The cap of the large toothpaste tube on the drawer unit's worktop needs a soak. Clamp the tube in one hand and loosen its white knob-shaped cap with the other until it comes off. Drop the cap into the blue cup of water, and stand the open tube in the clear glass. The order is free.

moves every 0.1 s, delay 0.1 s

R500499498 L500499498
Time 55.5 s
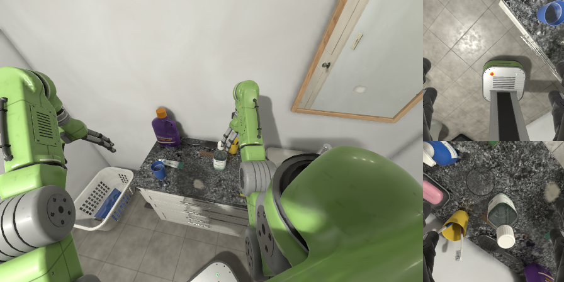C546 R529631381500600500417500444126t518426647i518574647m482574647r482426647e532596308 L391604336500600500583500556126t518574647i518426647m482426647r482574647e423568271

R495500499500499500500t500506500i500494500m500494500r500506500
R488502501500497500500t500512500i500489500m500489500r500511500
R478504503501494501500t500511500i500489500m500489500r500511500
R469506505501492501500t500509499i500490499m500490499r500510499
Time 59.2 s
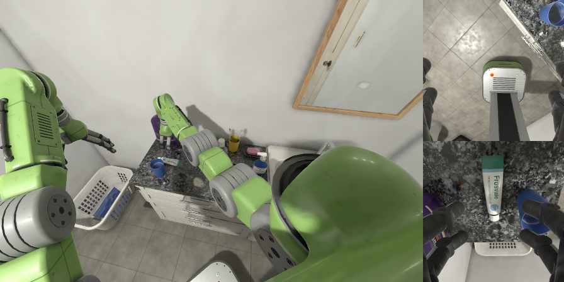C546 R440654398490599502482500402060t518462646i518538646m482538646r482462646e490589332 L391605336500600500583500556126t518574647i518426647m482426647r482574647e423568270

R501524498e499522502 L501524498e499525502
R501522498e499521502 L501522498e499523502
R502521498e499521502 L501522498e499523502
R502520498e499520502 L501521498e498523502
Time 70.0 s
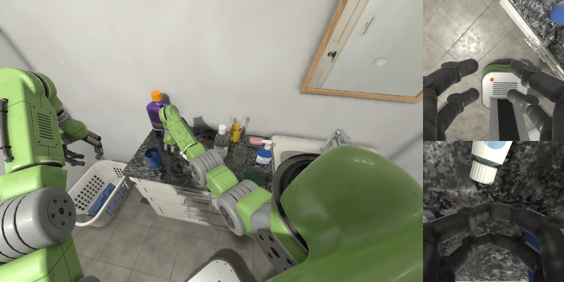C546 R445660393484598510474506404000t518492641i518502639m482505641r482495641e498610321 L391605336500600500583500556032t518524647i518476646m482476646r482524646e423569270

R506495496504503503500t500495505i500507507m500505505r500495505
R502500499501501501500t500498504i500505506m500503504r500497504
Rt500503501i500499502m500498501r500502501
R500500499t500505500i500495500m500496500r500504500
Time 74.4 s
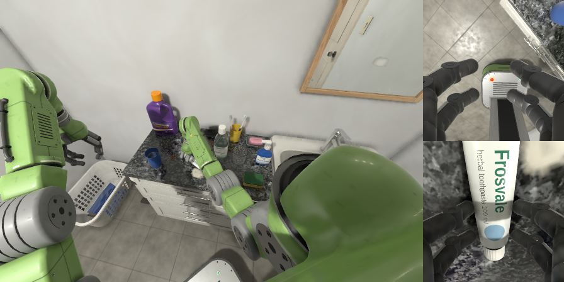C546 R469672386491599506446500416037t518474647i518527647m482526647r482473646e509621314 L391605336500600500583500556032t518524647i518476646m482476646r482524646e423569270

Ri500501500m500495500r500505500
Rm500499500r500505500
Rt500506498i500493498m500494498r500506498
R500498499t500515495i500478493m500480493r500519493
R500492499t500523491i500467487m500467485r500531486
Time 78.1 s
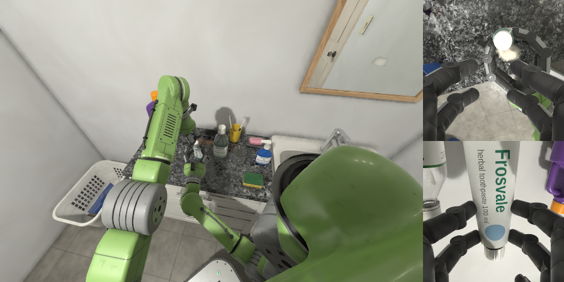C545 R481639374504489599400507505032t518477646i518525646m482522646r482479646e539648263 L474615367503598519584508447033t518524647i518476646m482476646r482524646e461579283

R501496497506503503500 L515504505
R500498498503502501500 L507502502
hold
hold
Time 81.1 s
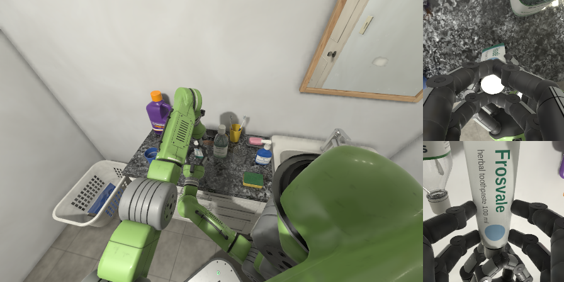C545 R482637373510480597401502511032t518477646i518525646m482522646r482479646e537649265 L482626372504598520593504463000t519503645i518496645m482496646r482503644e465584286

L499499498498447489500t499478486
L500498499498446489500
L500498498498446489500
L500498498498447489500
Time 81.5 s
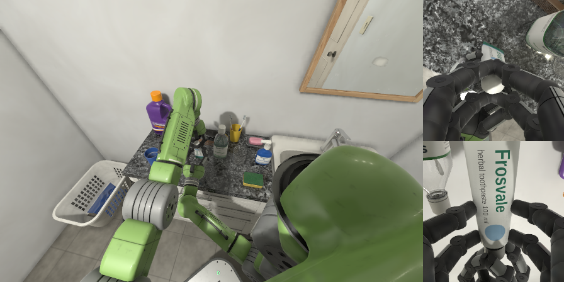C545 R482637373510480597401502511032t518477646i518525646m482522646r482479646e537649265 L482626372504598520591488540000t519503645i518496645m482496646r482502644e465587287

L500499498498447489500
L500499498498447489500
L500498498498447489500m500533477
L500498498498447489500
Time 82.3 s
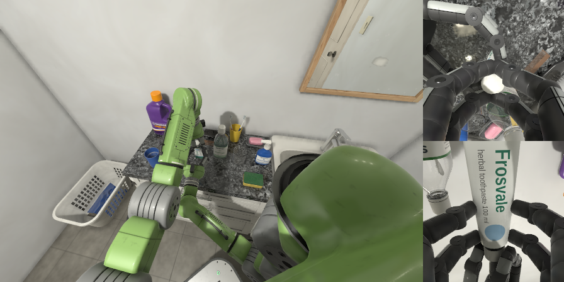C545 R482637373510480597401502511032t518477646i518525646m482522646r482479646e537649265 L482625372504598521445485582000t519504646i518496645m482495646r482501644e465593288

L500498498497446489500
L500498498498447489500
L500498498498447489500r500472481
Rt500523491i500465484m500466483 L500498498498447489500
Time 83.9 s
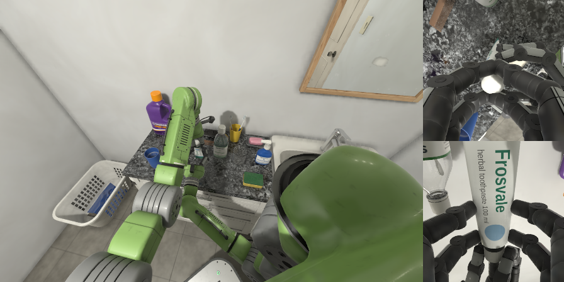C545 R482637373510480597401502511032t519477646i518525646m482522646r482479646e537649265 L482625372504598520536518408000t519504646i518498644m482493647r482500643e466596290

Lt500483490i500521488m500526484r500482489
Lt500483491i500520489m500526485r500482490
Lt500492495i500510494m500517490r500492495
Lt500508499i500491500m500498496r500511501
Lt500520500i500478502m500484498r500524503
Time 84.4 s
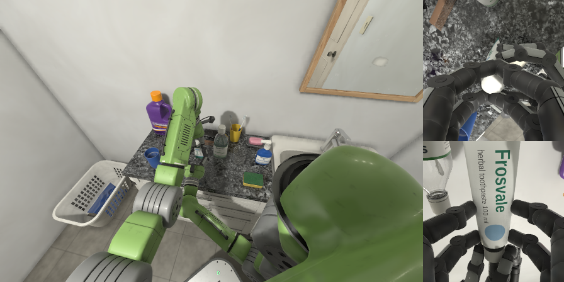C545 R482637373510480597401502511032t519477646i518525646m482522646r482479646e537649265 L482625372504598521536518408000t519505646i518498644m482491648r482501643e466596290

Lt499522502i500476503m500483500r500524504
Li500481502r500519502
Lt500504500i500493500r500508500
Lr500502500
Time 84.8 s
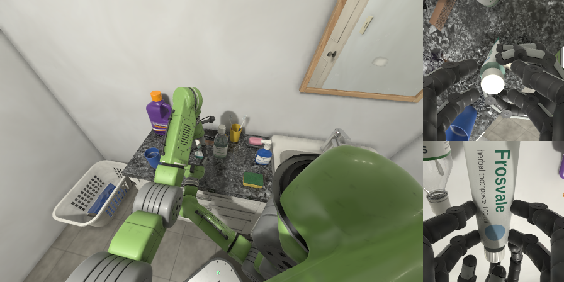C545 R482637373510480597401502511032t519477646i518525646m482522646r482479646e537649265 L482625372504598521536518408036t518526647i518474647m482475647r482526647e466596290

hold
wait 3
L499498498500504500500
L499499498501521504500
L500499499502539508500
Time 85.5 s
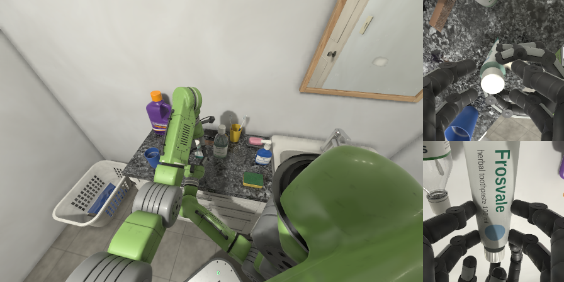C545 R482637373510480597401502511032t519477646i518525646m482522646r482479646e537649265 L481625372504598520523519405036t519526646i518474646m482474647r482526647e466596290

L500500498502548510500
L500499498502550510500
L499499498502550511500
L499498499502550511500
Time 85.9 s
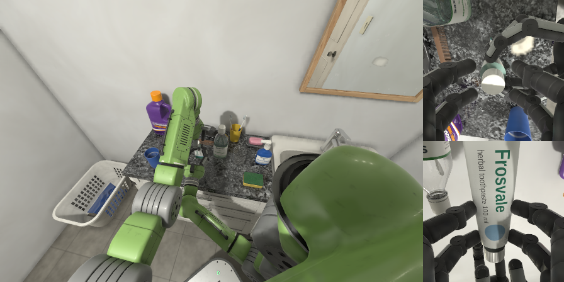C545 R482637373510480597401502511032t519477646i518525646m482522646r482479646e537649265 L481625372504598520451520415036t519526646i518474646m482474647r482526647e466595290

L499499500502550510500
L499498502502550510500
L499498502502549510500
L501498502503550510500
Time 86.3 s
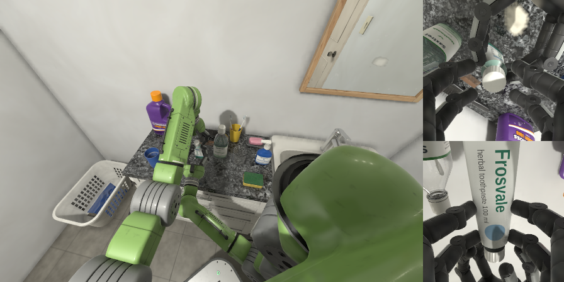C545 R482637373510480597401502511032t519477646i518525646m482522646r482479646e537649265 L481625373504598520408511463036t519526646i518474646m482474647r482526647e465594290

L503498502503550510500
L504498502502550511500
L505498500502550511500
L506499498502550510500
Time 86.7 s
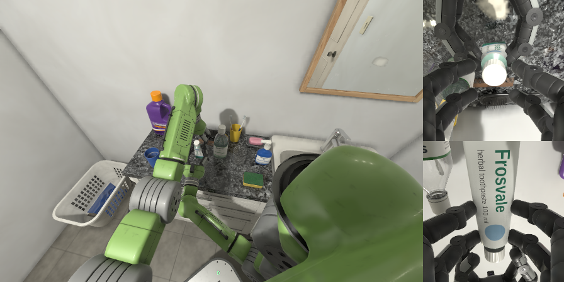C545 R482637373510480597401502511032t519477646i518525646m482522646r482479646e537649265 L483624374504598520411494545036t519526646i518474646m482474647r482526647e466590290

L507499497503549510500
L506499496502546510500
L504499496501529506500
L501499498501510502500
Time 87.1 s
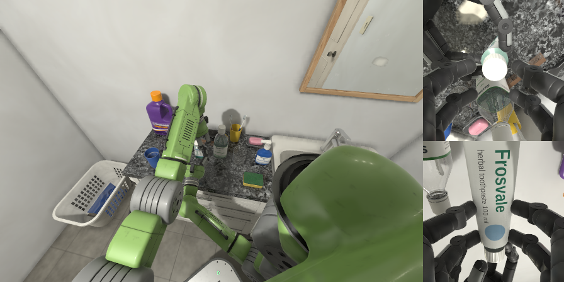C545 R482637373510480597401502511032t519477646i518525646m482522646r482479646e537649265 L485624374504598520452484586036t519526646i518474646m482474647r482526647e467589290

hold
L500499498500500500500
hold
Lt500498500i500502500m500503500r500497500
Lt500492500i500508500m500509500r500492500
Lt500489500i500511500m500511500r500488500
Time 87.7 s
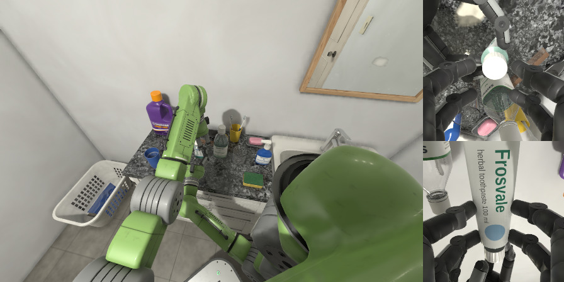C545 R482637373510480597401502511032t519477646i518525646m482522646r482479646e537649265 L486624374504598520456484588035t519525646i518474646m482475647r482526647e468589290

Lt500495500i500510500m500505500r500495500
Lt500502500i500504500m500505500r500495500
Lt500490496i500512495m500512495r500489495
Lt500479491i500524488m500524488r500476488
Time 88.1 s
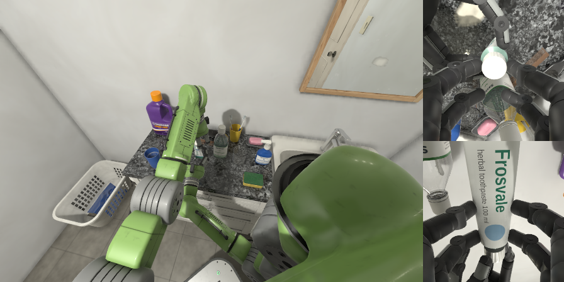C545 R482638373510480597401502511032t519477646i518525646m482522646r482479646e537649265 L486624374504598520455484588023t519520647i518482647m482484647r482517647e468589290

Lt500472487i500533482m500530482r500470482
L499499499500497499500t500474487m500522487r500478487
L497498501500479496500t500474488i500533482
L496497503499461492500
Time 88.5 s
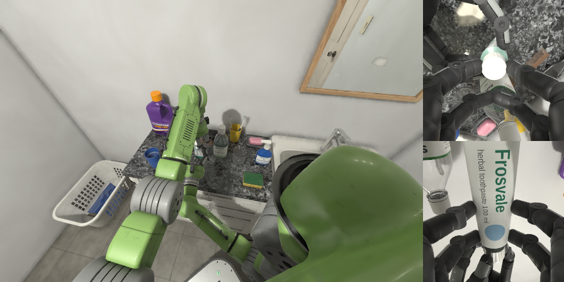C545 R482637373510480597401502511032t519477646i518525646m482522646r482479646e537649265 L485624374504598520451484586019t519517646i518483646m482495642r482506641e467589290

L494497503498452490500
L493498502498450489500
L492498501498449489500
L492498499498450489500
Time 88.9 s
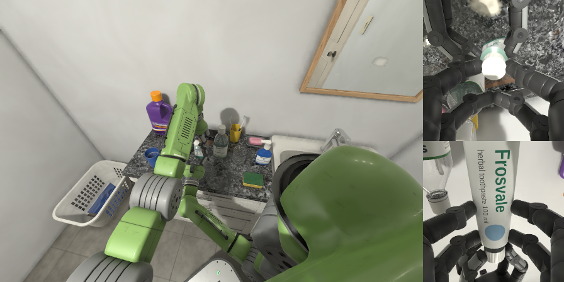C545 R482637373510480597401502511032t519477646i518525646m482522646r482479646e537649265 L483624376504598520409495541019t519517646i518483646m482495642r482506641e466588291

L492498498498450490500
L492499497498450490500t500476489i500533483m500520489r500480489
L493499495498450490500
L493500494498450490500
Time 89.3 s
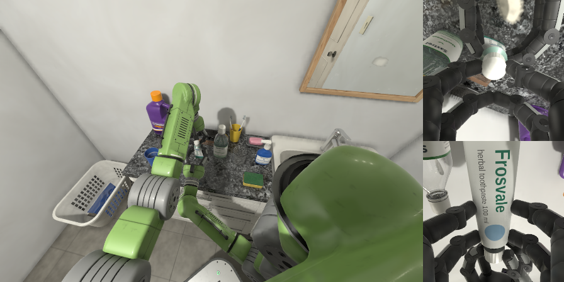C545 R482637373510480597401502511032t519477646i518525646m482522646r482479646e537649265 L480624376504598520406510468019t519517646i518483646m482495642r482506642e465590292

L494500493498450489500i500532484r500480489
L495500492498450489500
L497500491498450490500t500477489i500531484m500519489r500481489
L498500490498450490500i500530485m500518490r500482490
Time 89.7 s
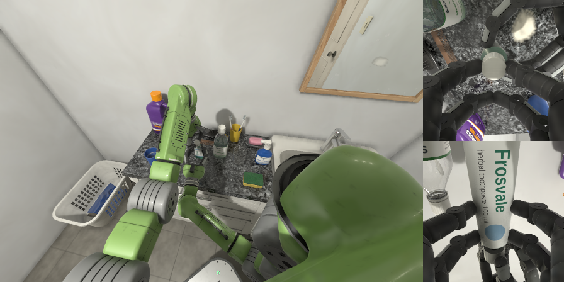C545 R482637373510480597401502511032t519477646i518525646m482522646r482479646e537649265 L478624374504598521455520413019t519517646i518483646m482495642r482506642e463594291

L500501490498450490500t500478490
L501500491498454490500
L500497493499471494500
L500494495
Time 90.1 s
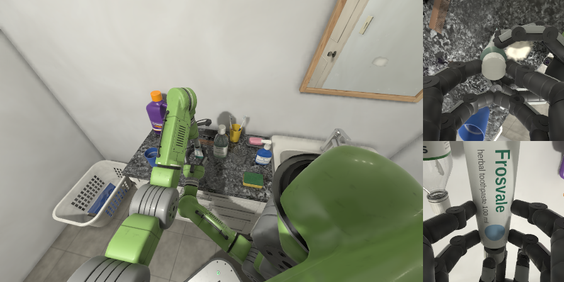C545 R482637373510480597401502511032t519477646i518525646m482522646r482479646e537649265 L477625370504598521527519406019t519517646i518483646m482495642r482506642e463598289

L500494497
hold
L499499499
hold
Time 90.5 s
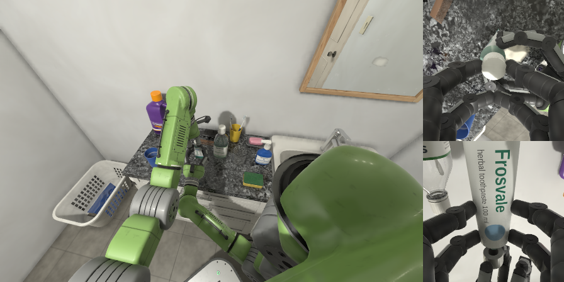C545 R482637373510480597401502511032t519477646i518525646m482522646r482479646e537649265 L477623370504598521536518408019t519517646i518483646m482495642r482506642e464598289

L499499498
L497495497
R501498498 L494491497
R505496497500502501500 L487491498501502501500
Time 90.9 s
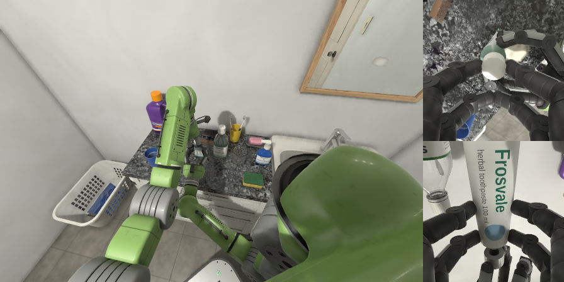C545 R482637373510480597401502511032t519477646i518525646m482522646r482479646e537649265 L477622370503598521536518408019t519517646i518483646m482495642r482506642e463597289

R511493496499505503500 L478493499502504502500
R519489494498508505500 L468498501503505503500
R526486492497511506500 L460503503504506504500
R533483491496514507500 L456508504504508505500
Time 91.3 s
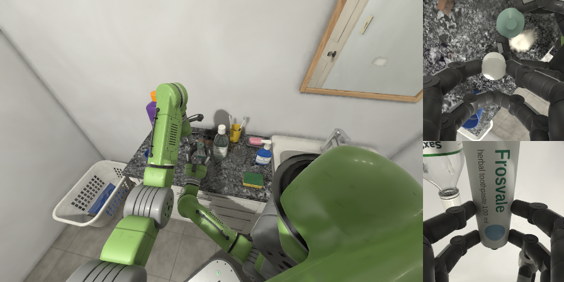C545 R487635372517482597402498517032t519477646i518525646m482522646r482479646e537649264 L468620370502597523531522407019t519517646i518483646m482495642r482506642e459598289

R537481490496516508500 L453510505504508506500
R539480490496517509500 L452512505505508506500
R539481493495518509500 L453512505505508505500
R537480501495517508500 L453512505505508505500
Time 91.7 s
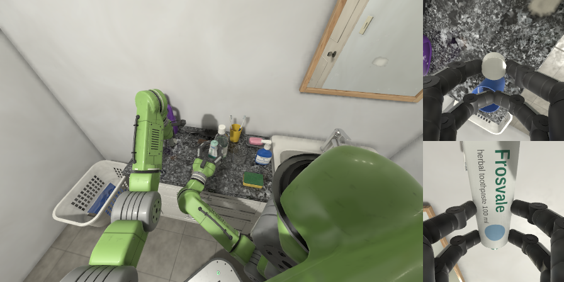C545 R503628368539491592408489538032t519477646i518525646m482522646r482479646e538648264 L448625373497596529518529406019t519517646i518483646m482495642r482506642e450603288

R535480509496517508500 L453512506505507505500
R534482518496517508500 L455513506505507505500
R533484523496516508500 L460514505504507505500
R533487523495516508500 L468518503503505504500
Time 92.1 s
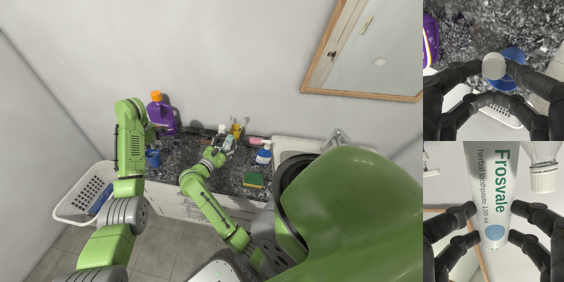C545 R519621372560503580422483560032t519477646i518525646m482522646r482479646e531647270 L428630377494593536504536407019t519517646i518483646m482495642r482506642e441607286

R534489520495516508500 L477520501503504503500
R534495514496516508500 L487520500
R532501508496515508500 L495518499
R526510504497511506500 L498515498
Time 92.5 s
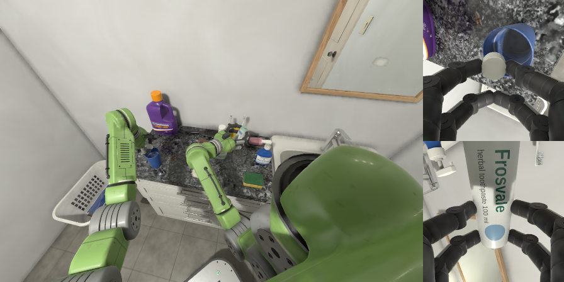C546 R536618380577518561443479579032t519477646i518525646m482522646r482479646e523643285 L417640378493592539497539408019t519517646i518483646m482495642r482506642e437611282

R518518502498508504500 L499511498
R510527501499505503500 L500505498501500500500
R504533500
R501535499
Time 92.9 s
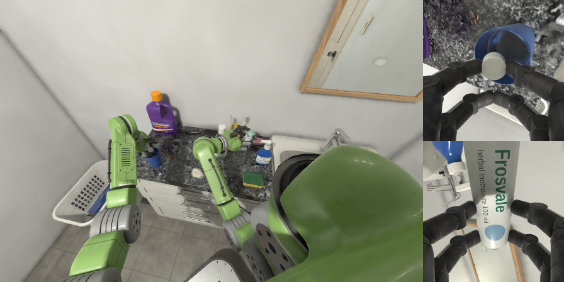C546 R542626381582524552452478585032t519477646i518525646m482522646r482479646e523644287 L417644378493591540497540408019t519517646i518483646m482495642r482506642e436613281

R500533498500500500500
R500528498
R500522498
R500515499
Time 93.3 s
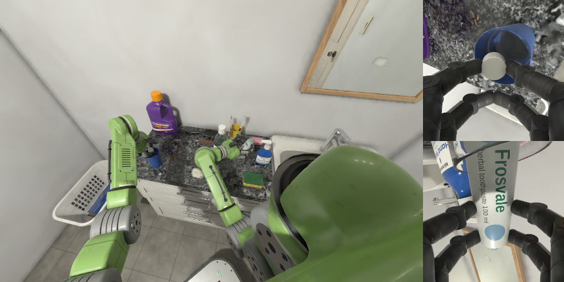C546 R543641381582524552453478585032t519477646i518525646m482522646r482479646e525646282 L417644378493591540497540408019t519517646i518483646m482495642r482506642e436613281

R500508499
R500503498t500522492i501465484m501465482r501533483
hold
hold
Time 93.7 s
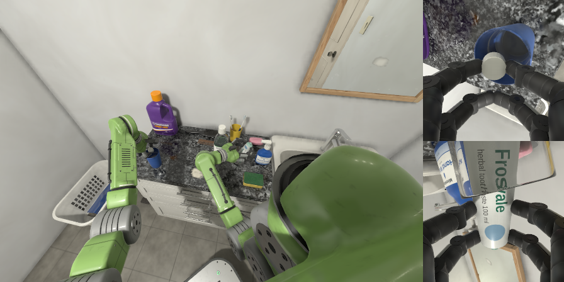C546 R543645381582524552453478585032t519477646i518525646m482522646r482479646e526646282 L417644378493591540497540408019t519517646i518483646m482495642r482506642e437613281

hold
Rt500512497i500481494m500481493r500518494 Lt500489496i500516494m500509496r500491496
Rt500500499i500499500m500499500r500501500 Lt500499500i500501500m500501500r500499500
Rt500499500i500501500m500501500r500499500 Lt500501500i500499500m500499500r500501500
Rt500499500i500501500m500501500r500499500 Lt500501500i500499500m500499500r500501500
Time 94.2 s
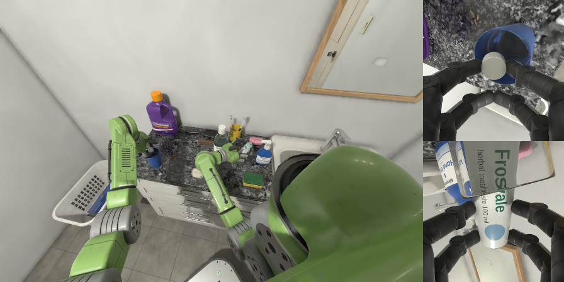C546 R543645381582524552453478585035t519475646i518526646m482523646r482477646e526646282 L417644378493591540497540408022t519519647i518481647m482494643r482507643e437613281

Rt500499500i500501500m500501500r500499500 Lt500502499i500499499m500498499r500501499
Rt500498500i500502500m500502500r500498500 Lt500502500i500498500r500502500
Rt500493500i500507500m500509500r500491500 Lt500508500i500492500m500487502r500512502
Rm500508500 Lt500506500i500494500m500485503r500514503
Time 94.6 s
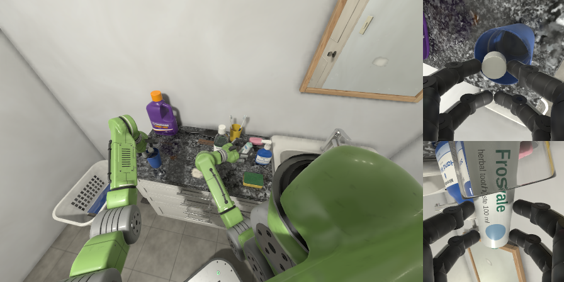C546 R543645381582524552453478585040t519473646i518529647m482526647r482475646e526646282 L417644378493591540497540408027t519521647i518479646m482492642r482509643e437613281

Ri500503500 Lt500503500m500486503r500513503
Rr500497500 Lm500491502r500508502
Lr500505501
hold
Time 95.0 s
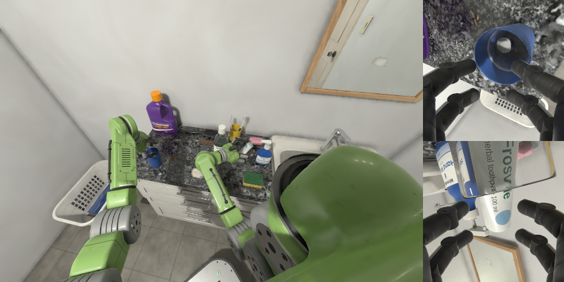C545 R543645381582524552453478585050t519467646i518533647m482533647r482468646e526646282 L417644378493591540497540408037t519526647i518474646m482476646r482524646e437613281

R497497497 L500496499
R493494493 L500490499
R489489487 L499482498
R486484481 L498475497
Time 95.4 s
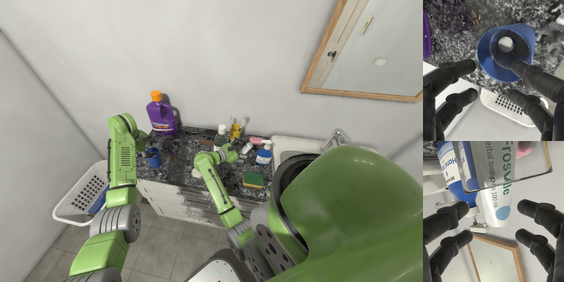C546 R541644380582524552453478585050t519467646i518533647m482533647r482467646e526646281 L417642378493591540497540408037t519526647i518474646m482475646r482525646e436612282

R484478476 L496468496
R482473471 L494462495
R483471471 L494461494
R487472475 L494466494
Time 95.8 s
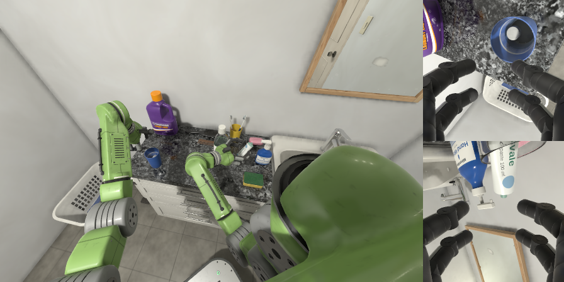C545 R533633368582524552452478585050t519467646i518533647m482533647r482467646e525646278 L415626376493591540497540408037t519526647i518474646m482475646r482525646e435605285

R491476480 L494473495
R493482486 L495480496
R496488491 L497487497
hold
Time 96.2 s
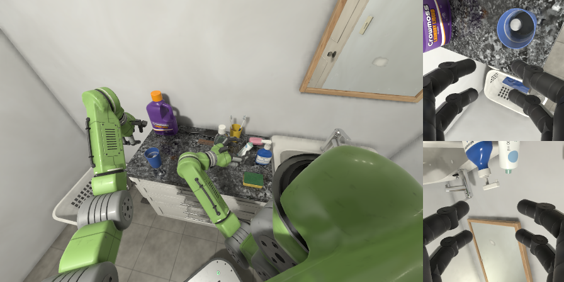C545 R530625362582524552452478585050t519467646i518533647m482533647r482467646e525645278 L413617375493591540497540408037t519526647i518474646m482475646r482525646e433601286

hold
hold
hold
hold
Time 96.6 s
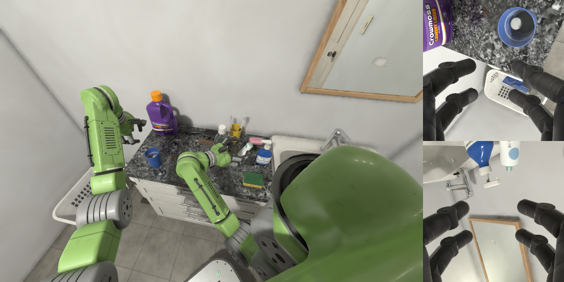C545 R530625362582524552453478585050t519467646i518533647m482533647r482467646e524645278 L413617375493591540497540408037t519526647i518474646m482475646r482525646e433600286

hold
hold
hold
hold
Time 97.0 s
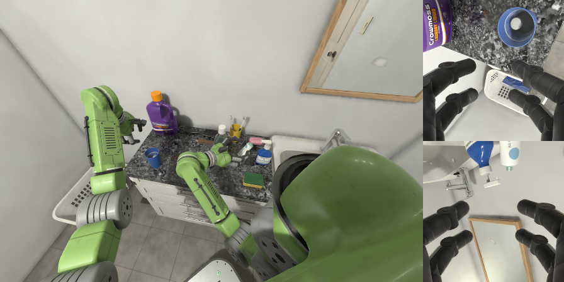C545 R530625362582524552453478585050t519467646i518533647m482533647r482467646e524645278 L413617375493591540497540408037t519526647i518474646m482475646r482525646e433600286

hold
hold
hold
hold
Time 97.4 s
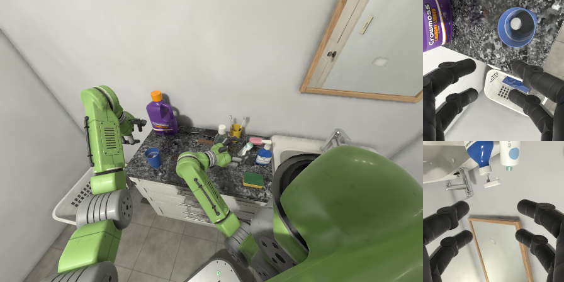C545 R530625362582524552453478585050t519467646i518533647m482533647r482467646e524645278 L413617375493591540497540408037t519526647i518474646m482475646r482525646e433600286

hold
hold
hold
hold
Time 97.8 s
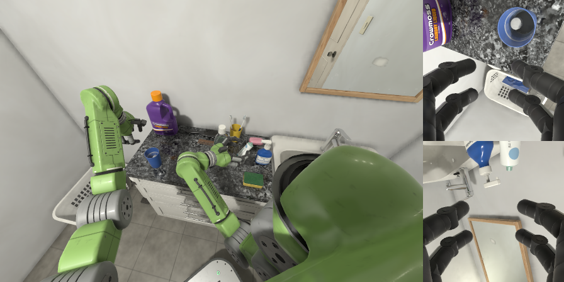C545 R530625362582524552453478585050t519467646i518533647m482533647r482467646e524645278 L413617375493591540497540408037t519526647i518474646m482475646r482525646e433600286

done
